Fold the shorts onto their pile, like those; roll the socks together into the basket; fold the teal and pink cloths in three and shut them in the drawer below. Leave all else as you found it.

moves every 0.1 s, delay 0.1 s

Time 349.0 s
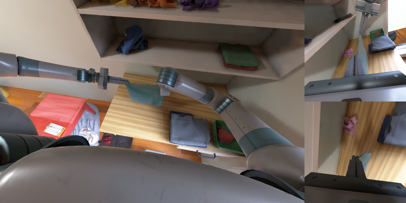C558 R521633359509585552494553415002e592610311 L459632369593535513505522403003e358549312 E510558

R497518475498497498500 L496519475498501502500e494516491
R497520473498497498500e502510492 L496520473497501502500e493516489
R497522472498497498500e501510492 L496521472497502503500e493515489
R497523471498497499500e502510492 L495522472e493516488
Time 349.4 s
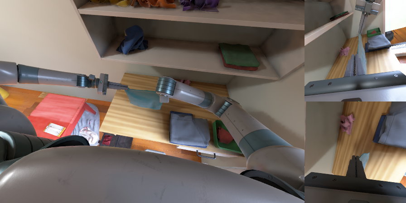C558 R520640351509586551498551414002e592613308 L458638362592537511504519402003e355554308 E510558

R496523471498497499500e501511491 L496522472498502502500e494515489
R496522472498498499500e500511491 L496522472498501502500e494515489
R496522472497498499500e498512490 L496522473497501503500e495515489
R497523473496499500500e498514488 L496522473498501503500e495514489
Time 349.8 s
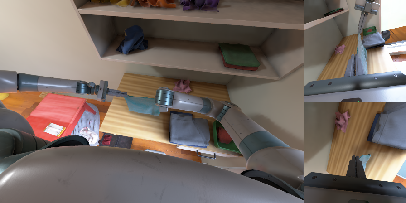C558 R518648342508586550502550413002e593617305 L456646353591540508501517401003e352560304 E510558

R497523473495500500500e498515487 L496523473498501503500
R497524473495500501500e498516486 L496523473499501503500
R496525473495500501500e498517484 L496525473499501503500
R496527473496500501500e498519481 L495526473499501503500
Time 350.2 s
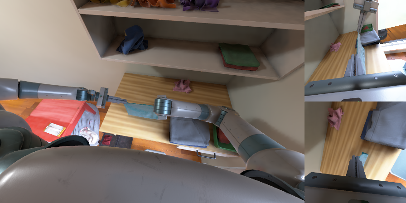C558 R516657332508589545502545411002e592623299 L455656343590543506500514401003e350565299 E510558

R496527473496500501500e497520479 L496526473498501503500
R497527472496500500500e496525473 L495526473
R497526472495500501500e493531465 L496526473498501503500
R497526472495500501500e491534457 L496526473
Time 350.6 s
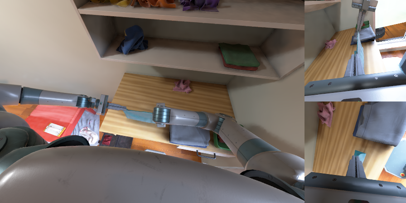C558 R515666324507591541502541409002e591629293 L453664335589545505499513401003e350568298 E510558

R496526473495500501500e490533456 L496526473499501503500
R496525473496500500500e490528458 L496525472499501503500
R496524474496500500500e491525460 L495524473499501503500
R497523474496500500500e492522461 L496523474498501503500
